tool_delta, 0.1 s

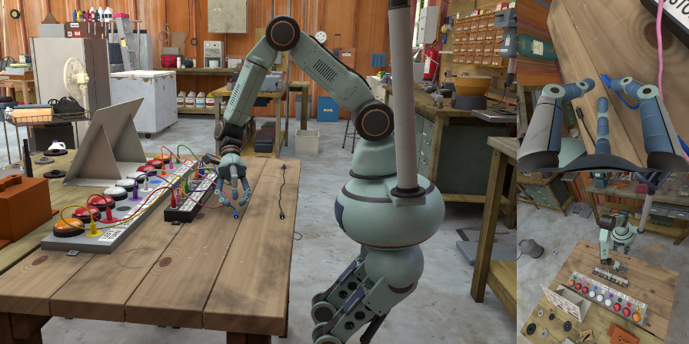R -63 420 1199, 11 64 -76, -8 77 63, 28, tips 0 -22 146, 19 11 147, -19 11 147. Base. Camera 464, 0 27 96, 100 -1 0

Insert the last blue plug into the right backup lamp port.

R500501518500500500499t500500500i500500500m500500500
